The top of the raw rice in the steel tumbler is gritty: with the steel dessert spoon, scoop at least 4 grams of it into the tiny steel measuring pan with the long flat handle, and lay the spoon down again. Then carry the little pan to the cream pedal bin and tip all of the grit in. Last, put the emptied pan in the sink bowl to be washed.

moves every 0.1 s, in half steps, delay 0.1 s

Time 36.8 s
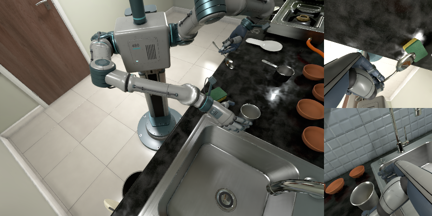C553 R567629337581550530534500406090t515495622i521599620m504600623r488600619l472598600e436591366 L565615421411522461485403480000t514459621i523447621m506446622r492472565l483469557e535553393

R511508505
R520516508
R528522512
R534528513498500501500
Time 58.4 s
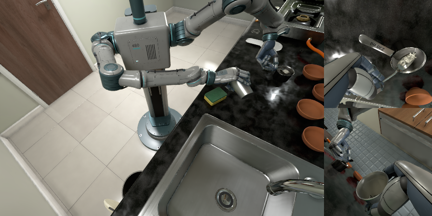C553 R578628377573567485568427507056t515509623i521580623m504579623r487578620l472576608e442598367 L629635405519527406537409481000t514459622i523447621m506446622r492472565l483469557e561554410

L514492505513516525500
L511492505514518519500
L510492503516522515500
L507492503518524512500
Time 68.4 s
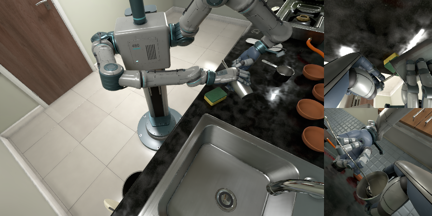C553 R578628376573567485568427507056t515509623i521580623m504579623r488578620l472576608e442598367 L572626394408517466491403476000t514459622i524447621m505445622r492472565l483469557e542545406

L505504484496500498500t502480490i497507497m500506498
L505506486493500497500
L501506492490500497500e500504493
L502506496486500495500
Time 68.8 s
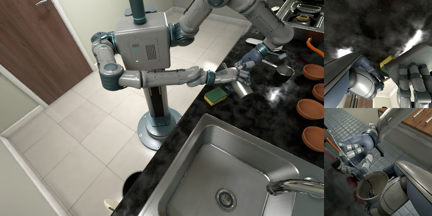C553 R578628376573567485568427507056t515509623i521580623m504579623r488578620l472576608e442598367 L573627390408517465490403479000t514459621i523447621m506445623r492472565l483469557e543545406

L500506500485500493500
L498508504483500493500t503481491i499509497m500507497
L498508504481500494500
L498508504481500494500
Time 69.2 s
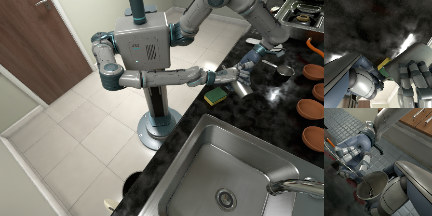C553 R578628376573567485568427507056t515509623i521580623m504579623r488578620l472576608e442598367 L573629391409517463485402491000t514459621i524446621m506445623r492472565l483469557e543545406

L500508503483500493500
L499510506483500493500
L497510507481500494500
L497510510481500494500
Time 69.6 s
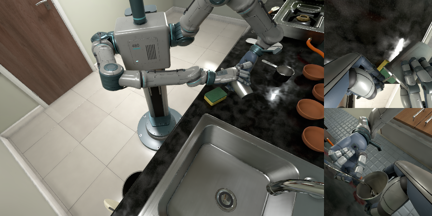C553 R578628376573567485568427507056t515509623i521580623m504579623r488578620l472576608e442598367 L573631391409516461480402505000t514459621i524447621m506445623r492472565l483469557e544544408

L498506511484500495500e505500504
L495504514486500495500
L493504515489500495500
L495500516493500497500
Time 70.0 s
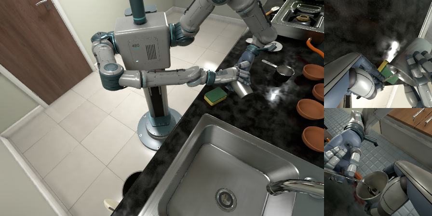C553 R578628377573567485568427507056t515509623i521580623m504579623r488578620l472576608e442598367 L572632393410515459477404515000t514459621i524447621m506445623r492472565l483469557e546544409

L494496519
L491494521
L490494524
L492492526
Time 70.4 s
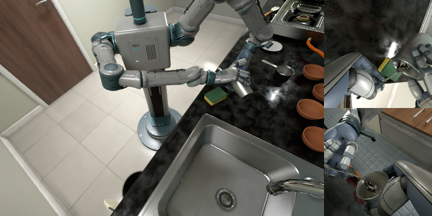C553 R578628376573567485568427507056t515509623i521580623m504579623r488578620l472576608e442598367 L571631398410515459476405518000t514459621i524447621m506445623r492472565l483469557e545543411

L491490529501500502500
L491490529504500502500e492498499
L489490530e491498494
L488490528504502502500
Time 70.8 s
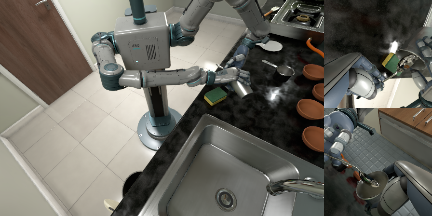C553 R578628377573567485568427507056t515509623i521580623m504579623r488578620l472576608e442598367 L569629404410515459477404516000t514459621i524447621m506445623r492472565l483469557e544542412

L488490531
L489488533503500500500
L490488534506500501500
L489488533
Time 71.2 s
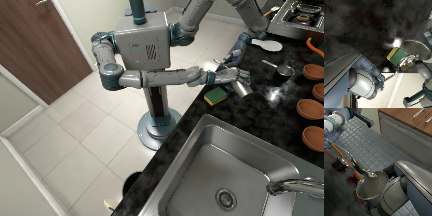C553 R578628377573567485568427507056t515509623i521580623m504579623r488578620l472576608e442598367 L566627411410515459477404514000t514459621i524447621m506445623r492472565l483469557e542541412

L490490527504500502500
L492490523
L493494517503502500500t504481490i497508497m499507496e496502495
L495496511e498504494
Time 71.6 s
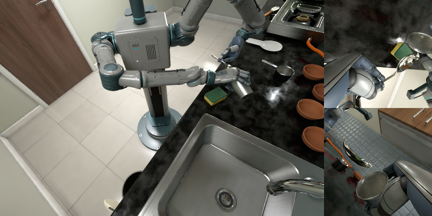C553 R578628376573567485568427507056t515509623i521580623m504579623r488578620l472576608e442598367 L564625417410515460478403511000t514459621i524447621m506445623r492472565l483469557e541540413

Rt498523494m500492498r500496500 L499498506501500502500
hold
hold
hold
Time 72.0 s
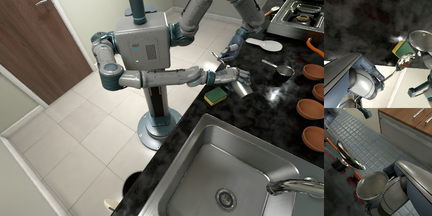C553 R578628376573567485568427507055t515509623i521580623m504579623r487578620l472576608e442598367 L564625418410515460479403511000t515459621i523446621m505446622r492472565l483469557e541541412

hold
hold
hold
hold
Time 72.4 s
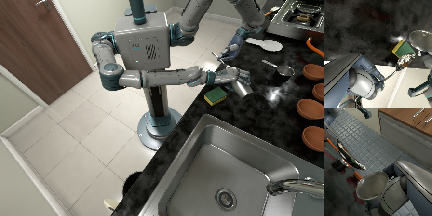C553 R578628376573567485568427507055t515509623i521580623m504579623r487578620l472576608e442598367 L564625418410515460479403511000t515459621i523446621m505446622r492472565l483469557e541541412

L501500494
L502500489503500500500t502481491m500505498
L506498481507498503500
L508498474508498504500
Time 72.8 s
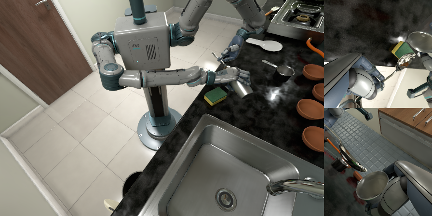C553 R578628377573567485568427507055t515509623i521580623m504579623r487578620l472576608e442598367 L564625416410515460479403509000t514459621i523446621m505446622r492472565l483469557e541541412

L509498469511500505500
L511498467512500503500
L511498470514498505500e494506485
L508496474517498507500
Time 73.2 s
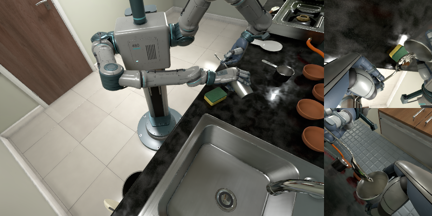C553 R578628376573567485568427507055t515509623i521580623m504579623r487578620l472576608e442598367 L567624409409516461483402500000t514459621i523446621m506446622r492472565l483469557e539541411

L508494477520498508500
L508492480523500508500
L508492480523500508500
L506494478523500508500
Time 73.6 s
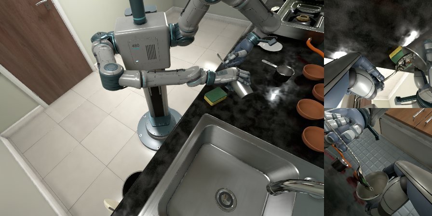C553 R578628377573567485568427507055t515509623i521580623m504579623r487578620l472576608e442598367 L568623405408517463489402484000t514459621i523446621m506446622r492472565l483469557e538542408

L508496477523500508500
L508496474520500508500
L508496474516500505500e506510488
L507498475512498503500
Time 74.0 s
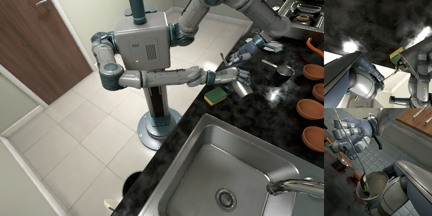C553 R578628376573567485568427507055t515509623i521580623m504579623r487578620l472576608e442598367 L570622399407517466494405468000t514459621i523446621m506446622r492472565l483469557e539544406

L507500475507498503500
L506502478
L509504481
L509506481497500500500
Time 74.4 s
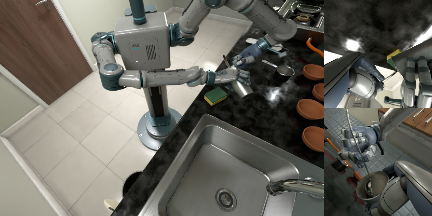C553 R578628376573567485568427507055t515509623i521580623m504579623r487578620l472576608e442598367 L571622395407517466496407464000t514459621i523446621m506446622r492472565l483469557e540545405

L505506484496500498500
L504506485493500497500
L504508485492500496500
L505510489489500495500
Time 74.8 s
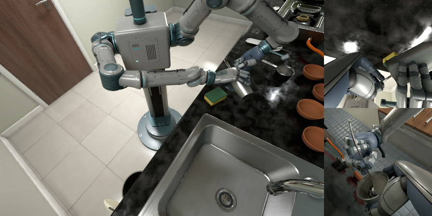C553 R578628376573567485568427507055t514509623i521580623m504579623r487578620l472576608e442598367 L573624391408517466494406467000t514459621i523446621m506446622r492472565l483469557e542546405

L503510493488500497500
Rt500523494r501495499 L500510497486500495500e499504496
L500508500483500493500e496502495
L498508504481500494500
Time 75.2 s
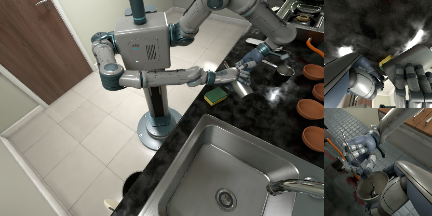C553 R578628376573567485568427507055t514509623i521580623m504579623r487578620l472576608e442598367 L574626389408517465491403475000t514459621i523447621m506446622r492472565l483469557e542546404

L498510504480500492500
L499512506480500492500
L499510506480500492500
L498510504480500492500
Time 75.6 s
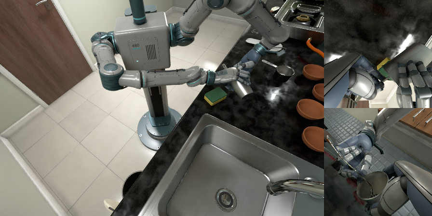C553 R578628377573567485568427507055t515509623i521580623m504579623r488578620l472576608e442598367 L573628390409516462486401492000t514459621i523446621m506446622r492472565l483469557e542546405

L498510504480500492500
L499512506481500494500e508502501
L497512507480500492500e508504501
L497510510480500492500t502482491m500506497e509500506
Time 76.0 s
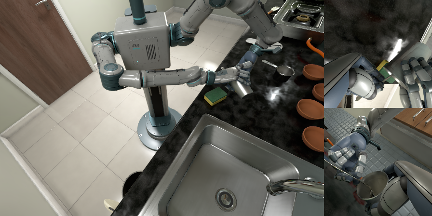C553 R578628377573567485568427507055t515509623i521580623m504579623r488578620l472576608e442598367 L573630391410515460481402507000t514459621i523446621m506446622r492472565l483469557e544546406

L495508511481500494500e511500509
L497508512484500495500
L495504514486500495500
L493500515490500497500
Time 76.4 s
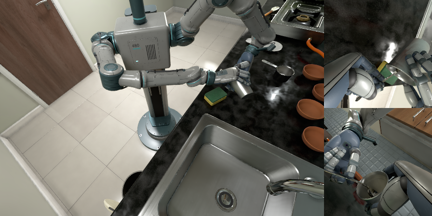C553 R578628377573567485568427507055t515509623i521580623m504579623r488578620l472576608e442598367 L572632393411514457476405520000t514459621i523446621m506446622r492472565l483469557e546546407

L492498520494500499500
L492496523
L492492523
L492490523
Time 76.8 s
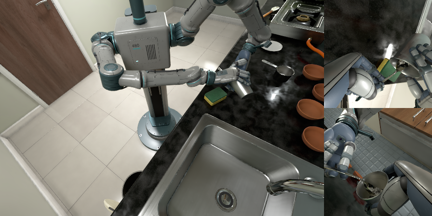C553 R578628376573567485568427507055t515509623i521580623m504579623r488578620l472576608e442598367 L571632398411513457475406523000t514459621i523446621m506446622r492472565l483469557e546545409

L490490527503500500500e493498497
L489490530
L489490530504502502500
L489490530504502502500
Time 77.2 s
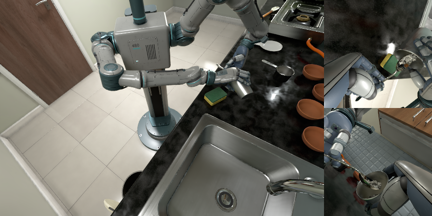C553 R578628376573567485568427507055t515509623i521580623m504579623r488578620l472576608e442598367 L569630403411513457475406522000t514459621i523446621m506446622r492472565l483469557e545544409

L491488531504500502500
L489488533
L488488531503500500500e492500499
L489488533506500501500e492500496
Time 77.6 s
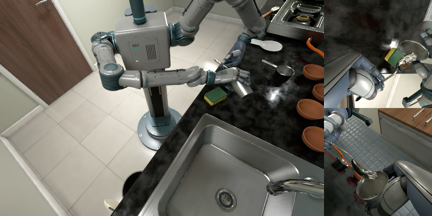C553 R578628376573567485568427507055t515509623i521580623m504579623r488578620l472576608e442598367 L567627410411513457477405520000t514459621i523446621m506446622r492472565l483469557e544542411

L489488530e494498499
L490490527504502502500
L492492520
L497494512
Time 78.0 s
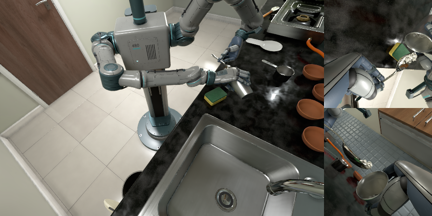C553 R578628376573567485568427507055t515509623i521580623m504579623r488578620l472576608e442598367 L564625416410514458477404517000t514459621i523446621m506446622r492472565l483469557e542542410

L499498506
Rm501493499r500496500 L500500503
hold
hold
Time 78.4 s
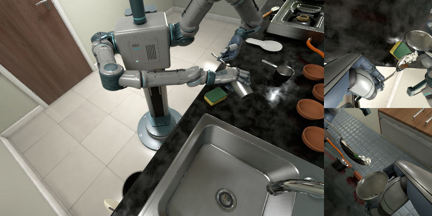C553 R578628376573567485568427507056t515509623i521580623m504580623r488578620l472576608e442598367 L564624418410514459478404516000t514459621i523446621m506446622r492472565l483469557e542542411

hold
hold
L503500500500496500500
L506502501500494500500
L507502503501492502500
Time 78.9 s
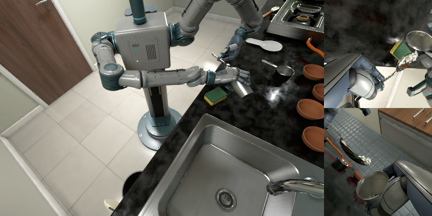C553 R578628376573567485568427507056t515509623i521580623m505580623r488578620l472576608e442598367 L564624418411514458478404516000t514459621i523446621m506446622r492472565l483469557e542542411

L510502503501490502500
L513504501500488500500
L516506501500486500500
R500498497503502500500 L518506502500482500500
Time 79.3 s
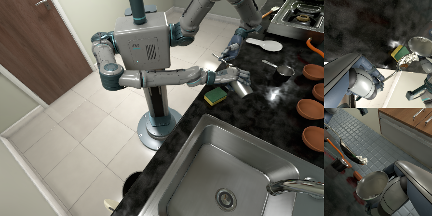C553 R578628376573567485568427507056t515509623i521580623m505580623r488578620l472576608e442598367 L566625418414514451477404514000t514459621i523446621m506446622r492472565l483469557e544542412

R501496494507504500500 L521506502500478500500e514504505
R502494489513504501500 L526508501500476500500
R501494484517506500500 L527510500501474502500
R503492480523508501500 L532508499501472502500
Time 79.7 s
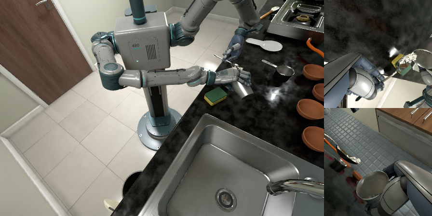C553 R578627375572568487568427502056t515509623i521580623m505580623r488578620l472576608e442597367 L571627418422513439476404510000t514459621i523446621m506446622r492472565l483469557e547543414

R504490478527510500500 L532508499501470502500
R504490475530510501500 L532510497501470502500
R503490473532512499500 L532510497500470500500e511504505
R503492473532512499500 L534508495500470500500
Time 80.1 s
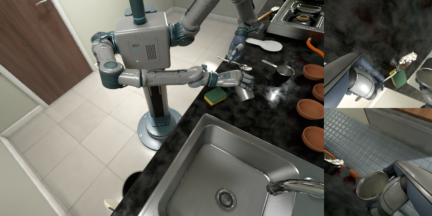C553 R579626371571570496568429483056t515509623i521580623m505580623r488578620l472576608e443596368 L579629417437513423476403504000t514459621i523446621m506446622r492472565l483469557e550542417

R503494473532514499500 L534510493501470502500
R501496474530514501500 L534510493501472502500
R501498474532514499500 L536510491500470500500
R501498474530514498500 L537508490500470500500
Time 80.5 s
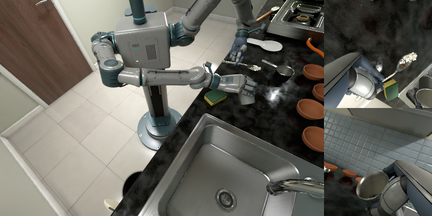C553 R580625365571570505565436459056t515509623i521580623m505580623r488578620l472576608e444594368 L587631415455513412476403498000t514459621i523446621m506446622r492472565l483469557e552543418

R501498474530514498500e503504500 L539508489501470502500e501504494
R501498474530514498500e504498502 L539508489501470502500
R501498474532514499500e507496503 L541510488501470502500
R501498474530514501500e507498503 L541510488501470502500
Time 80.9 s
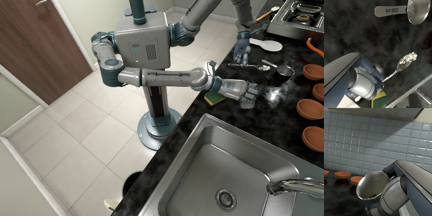C553 R580624360573566514559448439056t515509623i521580623m505580623r488578620l472576608e444594368 L596633412476513404478403492000t514459621i523446621m506446622r492472565l483469557e552543418

R498502474529516499500e507496503 L542510489500470500500
R499504471530516498500t501523494m500492498e505492504 L542508487500472500500
R499508471532514499500e505496504 L544508486501470502500
R499512468532514499500e505500504 L547508486503470500500
